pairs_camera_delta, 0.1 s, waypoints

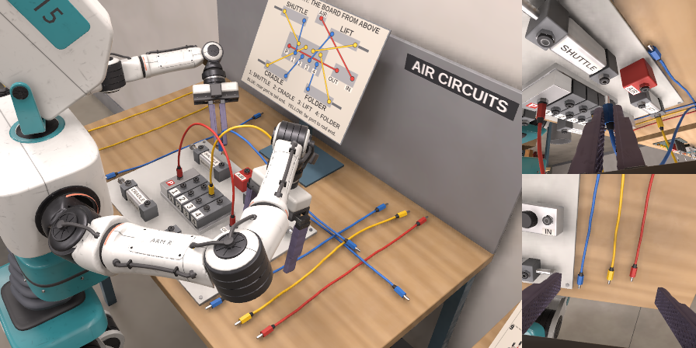R 14 153 1101, -16 84 52, 63 50 -60, 128. L -115 -92 1489, 11 99 -12, 99 -9 12, 13. Base. Camera 1000, 0 -77 -64

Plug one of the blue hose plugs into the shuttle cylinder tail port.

R: position x=+0 y=+0 z=+0 rotation rx=+0.4 ry=-0.2 rz=-0.4 | L: position x=+1 y=+15 z=+5 rotation rx=+0.8 ry=-0.3 rz=-0.1 grip=-13 | base forward=+0 left=+0 turn_left=+0.0
